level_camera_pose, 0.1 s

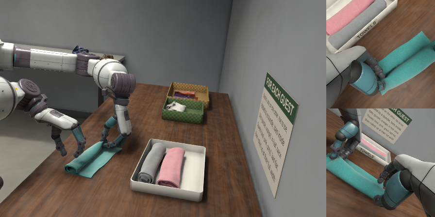R -281 534 976, 22 97 -7, 95 -23 -22, 36, tips 21 29 153, 30 86 155, 6 86 155. L -183 565 1136, -59 81 9, -73 -57 38, 4, tips 22 -46 152, 30 -70 153, 6 -70 154. Base. Camera 1402, 3 33 94, 100 -9 0
R430633494522597493595477478036t500500500i500500500m500500500 L454641534441581509427443538004t500500500i500500500m500500500 B500500500

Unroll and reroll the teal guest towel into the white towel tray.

R430634494521597493595478478037t500499500i499501500 L454641534441581509427443538000t500492497i500505498m500502499
